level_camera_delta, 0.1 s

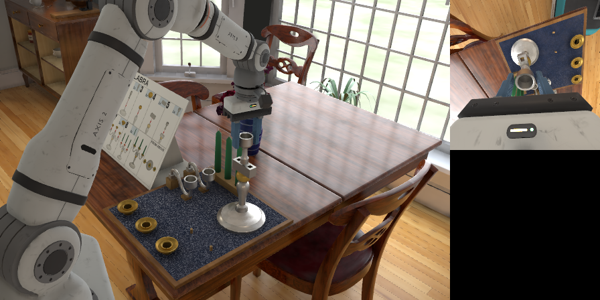R 67 527 979, 0 100 0, -89 0 -46, 47. Base. Camera 787, 1 49 87, 100 -3 0

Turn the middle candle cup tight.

R499499500500440500500
